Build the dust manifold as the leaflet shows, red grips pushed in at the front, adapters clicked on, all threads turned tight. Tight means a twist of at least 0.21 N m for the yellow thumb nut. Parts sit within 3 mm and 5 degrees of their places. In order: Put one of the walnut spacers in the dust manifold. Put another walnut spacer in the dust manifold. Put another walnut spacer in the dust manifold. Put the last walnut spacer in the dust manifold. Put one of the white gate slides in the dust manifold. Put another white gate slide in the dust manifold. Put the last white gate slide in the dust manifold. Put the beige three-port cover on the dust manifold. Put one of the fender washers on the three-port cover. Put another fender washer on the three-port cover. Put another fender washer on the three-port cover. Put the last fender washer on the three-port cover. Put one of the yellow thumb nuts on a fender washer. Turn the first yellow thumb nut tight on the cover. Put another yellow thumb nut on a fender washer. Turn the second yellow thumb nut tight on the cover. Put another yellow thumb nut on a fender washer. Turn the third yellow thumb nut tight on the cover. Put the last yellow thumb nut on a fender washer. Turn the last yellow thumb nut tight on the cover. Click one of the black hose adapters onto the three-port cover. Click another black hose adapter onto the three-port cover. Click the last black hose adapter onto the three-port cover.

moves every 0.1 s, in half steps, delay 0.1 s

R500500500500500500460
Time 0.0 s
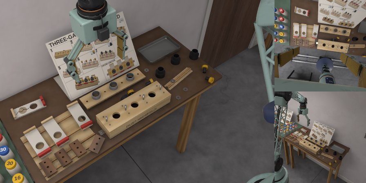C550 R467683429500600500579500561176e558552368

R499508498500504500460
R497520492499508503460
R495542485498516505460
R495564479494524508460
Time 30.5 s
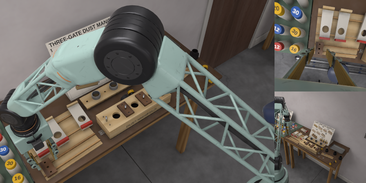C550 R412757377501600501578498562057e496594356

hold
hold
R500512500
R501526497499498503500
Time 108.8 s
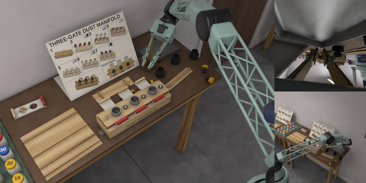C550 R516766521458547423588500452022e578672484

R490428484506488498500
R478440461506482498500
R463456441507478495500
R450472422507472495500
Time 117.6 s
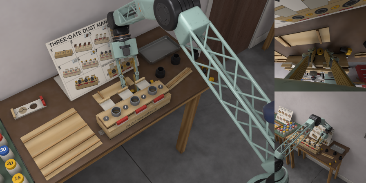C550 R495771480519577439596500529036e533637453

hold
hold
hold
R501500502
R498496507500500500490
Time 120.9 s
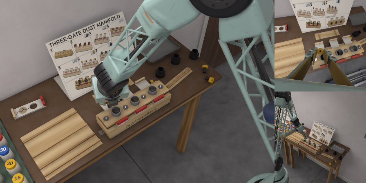C550 R472737434489589544597499525028e538562369

R489500457518500504500
R491512461519500506500
R490524465517500505500
R493524479512500504500
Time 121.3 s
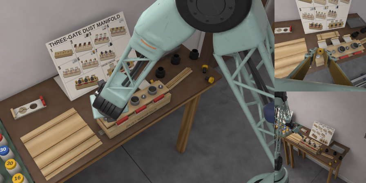C550 R469739424486581558597499525028e530564358

R497518492
R500512500
hold
hold
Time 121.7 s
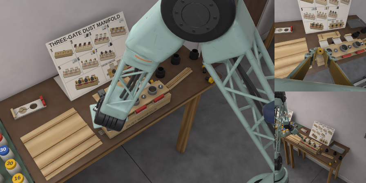C550 R469742423485579559597500525028e527567358

hold
R502500499498500501500
hold
R502502499496500499500
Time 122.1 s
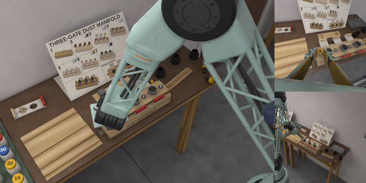C550 R469741423485580559597500525028e527566358

R500506500
R501508502497500499500
R500506500
R500504500
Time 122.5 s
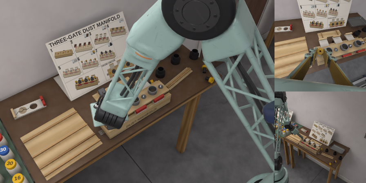C550 R469743423485581557597500525028e527567359

hold
hold
hold
R500502500
R500506500
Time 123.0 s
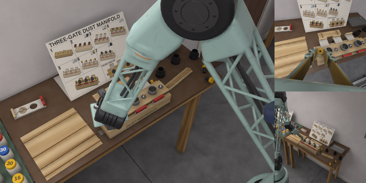C550 R469743423485581557597500525028e527567359

R500508500
R500508500
hold
hold
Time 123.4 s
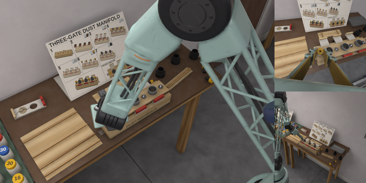C550 R469744423485581557597500525028e526568359

R502504499500500500512
hold
hold
hold
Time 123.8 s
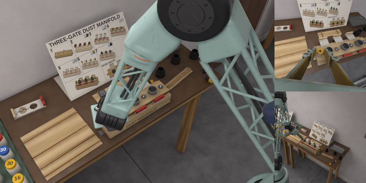C550 R469745423485581557597500525041e526568360

R500500500498500501500
R501500502493500498500
R501498502489500498500
R499498504483500495500
R499498504479500495500
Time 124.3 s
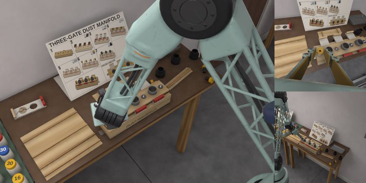C550 R470745423486584553597500525041e528566362

R499498503477500495500
R499498503479500495500
R499498503479500495500
R498500505480500496500
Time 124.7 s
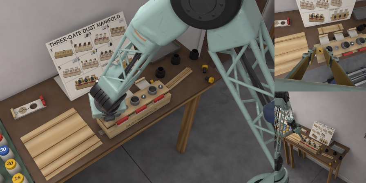C550 R469744424490591540597499525041e532565366

R499498504480500496500
R499500503480500496500
R499502503480500496500
R501502502479500495500
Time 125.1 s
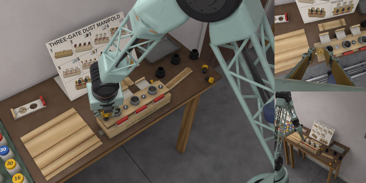C550 R469744425493596527597500524041e534565372

R501502504477498493500
R499502504472500493500
R499502504470500493492
R499502503475500496500
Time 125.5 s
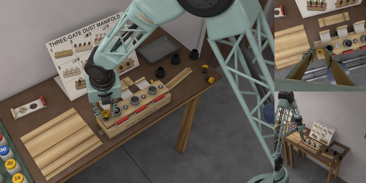C550 R469744425498599510597499524041e534569380

R498502501485500499500
R500502500494500500500
hold
hold
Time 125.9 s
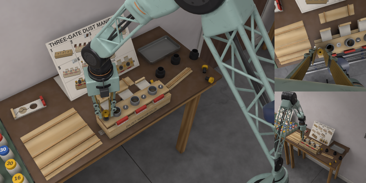C550 R469744426500600501597500525033e533570383

hold
hold
R507500485
R514500478
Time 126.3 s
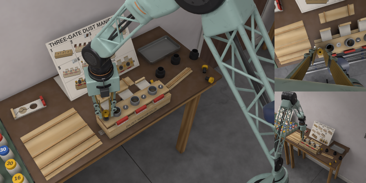C550 R469744425500600500597500524033e534570382

R504498511
R492500549
R484502546
R488500508
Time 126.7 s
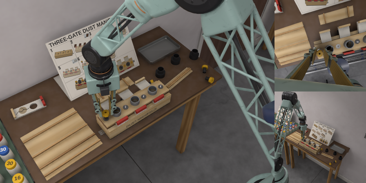C550 R468744430500600500597500525033e533572385

R500500462
R513502438
R518500454
R514500491
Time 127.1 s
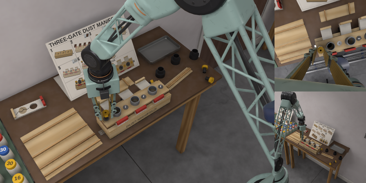C550 R469744422500600501597500525033e533570382

R501500540
R487500566497500499500
R485500550
R488500508
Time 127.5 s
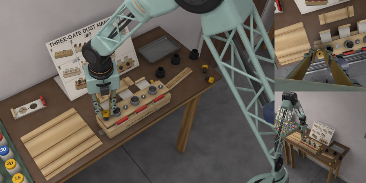C550 R468744430500600499597500525033e533572386

R500500462
R512502437
R517500452
R514498491
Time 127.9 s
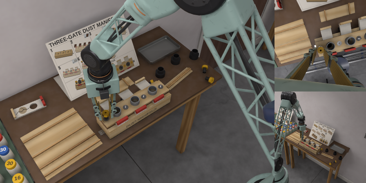C550 R469744421500600501597500525033e534569380

R501500540
R486500564
R485502550
R489500510
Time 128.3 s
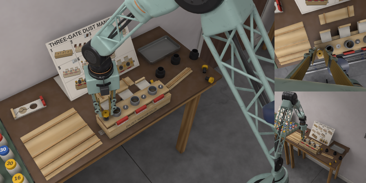C550 R468744430500600499597500525033e533572386

R500500462
R512500437
R515500452
R514500493
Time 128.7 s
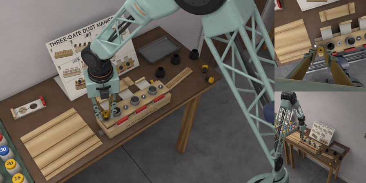C550 R469744421499600501597500525033e534569380

R501500540
R488500563
R485500548
R488500508
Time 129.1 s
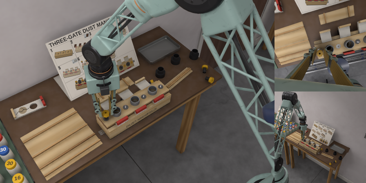C550 R468744430500600499597501525033e533572386

R500500462
R513502438
R516500454
R513500494
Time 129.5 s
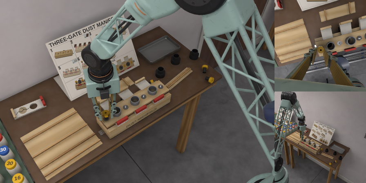C550 R469744421499600501597500525033e534569380

R501500540
R489500565
R485500548
R488500508
